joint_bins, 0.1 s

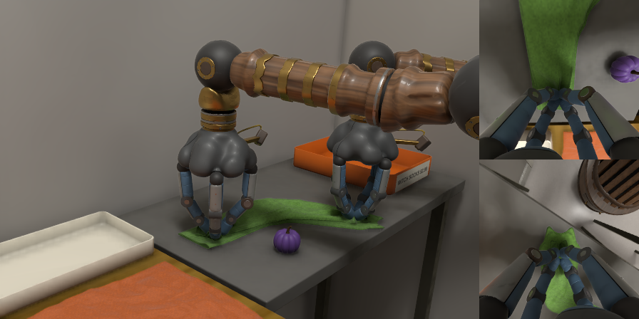R joints 73 39 -106 111 37 -97 -35, 522 -231 25, 0 0 -100, 22 98 0, 5, tips 0 -11 180, 13 1 180, 0 14 180, -11 1 179. L joints -66 41 76 82 -39 -93 33, 657 21 24, 0 0 -100, -74 -68 0, 2, tips 0 12 178, 10 -1 178, 0 -10 178, -13 0 179. Torso joints 474. Base. Camera 67 646 430, 62 -72 -31, -75 -66 4

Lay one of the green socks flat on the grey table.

129 128 127 129 128 128 128 0 128 111 136 146 128 138 128 146 138 110 128 138 128 128 128 128 128 128 128 0 128 143 134 145 128 138 128 110 138 110 128 138 128 128 128 128
